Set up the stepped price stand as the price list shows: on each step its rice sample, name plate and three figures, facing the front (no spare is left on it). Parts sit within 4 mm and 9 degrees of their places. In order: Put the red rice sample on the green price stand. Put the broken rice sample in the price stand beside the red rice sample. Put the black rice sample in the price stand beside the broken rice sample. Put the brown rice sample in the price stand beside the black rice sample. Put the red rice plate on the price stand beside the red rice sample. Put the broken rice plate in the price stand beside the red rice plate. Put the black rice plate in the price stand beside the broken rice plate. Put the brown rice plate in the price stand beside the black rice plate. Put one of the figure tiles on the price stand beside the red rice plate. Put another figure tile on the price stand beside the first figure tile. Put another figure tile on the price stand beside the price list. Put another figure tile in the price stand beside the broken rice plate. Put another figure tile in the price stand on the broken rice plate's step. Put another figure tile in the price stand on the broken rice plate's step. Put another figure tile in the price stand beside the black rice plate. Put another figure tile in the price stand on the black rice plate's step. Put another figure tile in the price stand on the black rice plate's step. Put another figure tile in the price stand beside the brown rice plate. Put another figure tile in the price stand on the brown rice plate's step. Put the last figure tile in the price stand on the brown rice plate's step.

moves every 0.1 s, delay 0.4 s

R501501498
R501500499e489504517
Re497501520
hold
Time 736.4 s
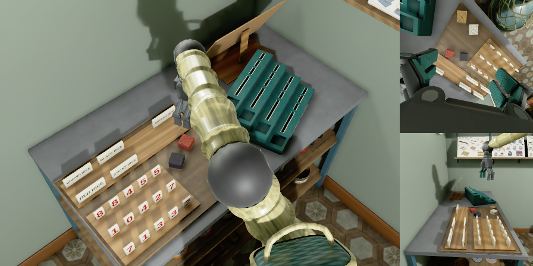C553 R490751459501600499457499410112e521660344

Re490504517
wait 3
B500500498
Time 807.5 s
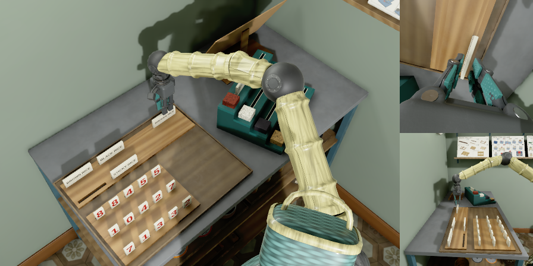C553 R461812518501600500432501573022e557712448

hold
hold
hold
hold
R500506499
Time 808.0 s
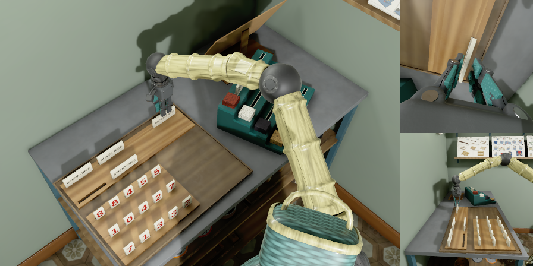C553 R460814518501600500432500573022e556712448

R501512499501500501500
R501519499
R501521499
R500519499
R500514499e483531512
R501507499e485528511
R501502499e485526510
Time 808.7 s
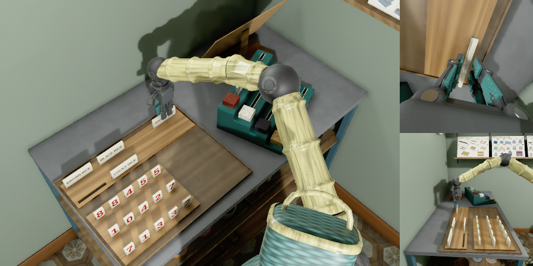C553 R460821518500600500432499573022e556714449

hold
R500499499500500500478
hold
hold
hold
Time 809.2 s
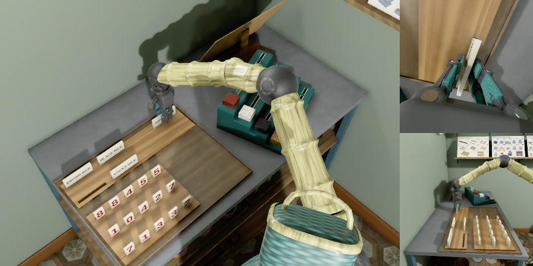C553 R460825518500600501432500573022e555716450

hold
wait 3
R500494499
R501487499
R505479499
R512476500
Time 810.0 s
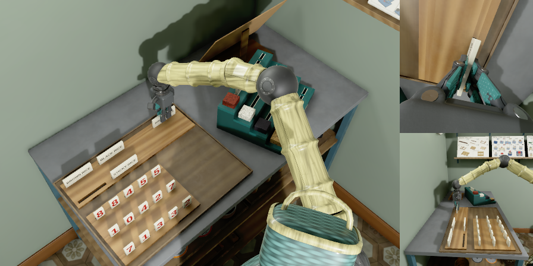C553 R460825518500600500432500573008e555716450

R523476502500499500500
R533476503500497500500e515506509
R541475504500496500500e522505509
R545473504500496499500e523504508
R546472504500495499500
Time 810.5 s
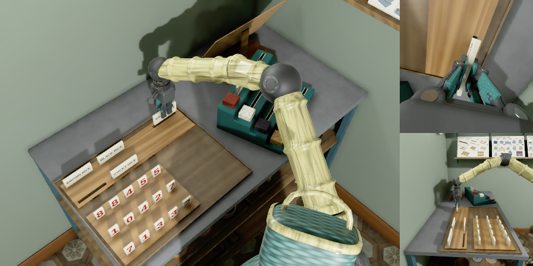C553 R463816519500600501432499573008e561710448

R546472505500495499500
R548473506499496499500
R548473506499496499500e524508507
R547472505500495500500
R547472505500495499500
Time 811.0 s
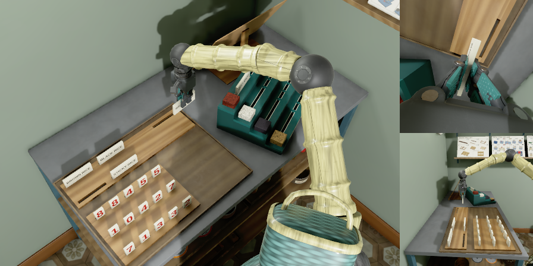C553 R486802521499600501426499567008e583701446

R544473504500496499500
R539477503500496499500e511510507
R531483503500497499500
R525489503500498499500
R525494503500498499500
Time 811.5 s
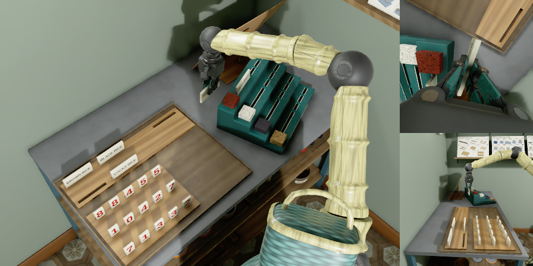C553 R511787524499600501421499561008e606696441

R529498502500497499500
R534500503500497500500e506516513
R535501503500497500500e508517513
R531505503500497500500
R524510501500497500500
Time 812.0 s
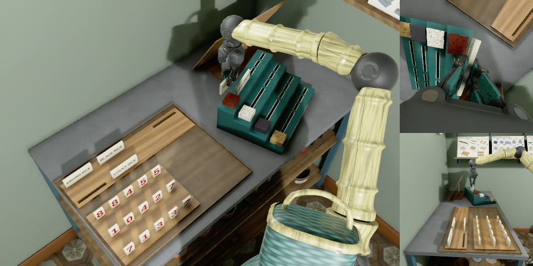C553 R527780526500600501417500556008e618696438

R524517501500497499500
R528522502500497499500
R527523502e498521517
R521521501500499500500
R513519500
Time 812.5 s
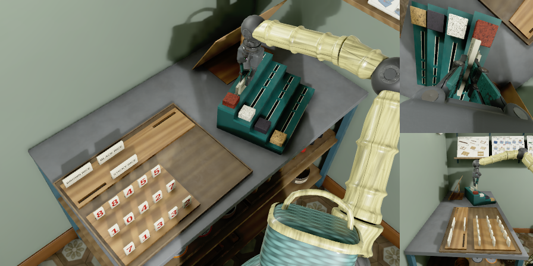C553 R543784528499600500414499551008e631700438

R507516499
R504512498
R502508499
R500504499
hold
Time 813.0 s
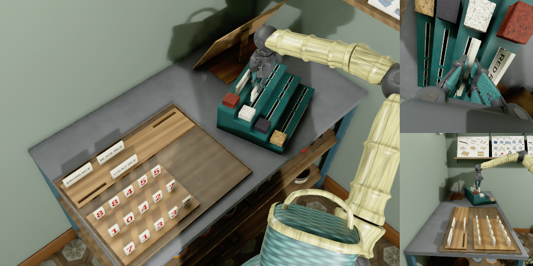C553 R554795530500600500413500549008e638705439

hold
hold
hold
hold
R501499498
